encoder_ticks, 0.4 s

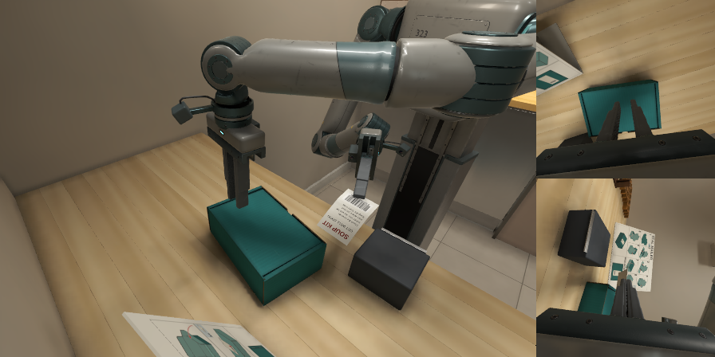R joints 15 8 -57 130 -19 -60 -53, 517 130 1041, 81 56 -19, 21 3 98, 0. L joints 91 4 -92 53 -88 89 -129, 751 7 1053, 0 0 -100, 3 -100 0, 24. Torso joints 794. Base. Camera 947 400 1405, -47 -67 -57, -83 56 2
2221,2141,1399,3529,1835,1361,1440,0,3087,2096,998,2654,1047,3061,577,24,794,0,0,2048

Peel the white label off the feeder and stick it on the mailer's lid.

2284,2227,1499,3502,1931,1393,1470,0,3087,2097,998,2655,1047,3061,577,24,794,0,0,2048
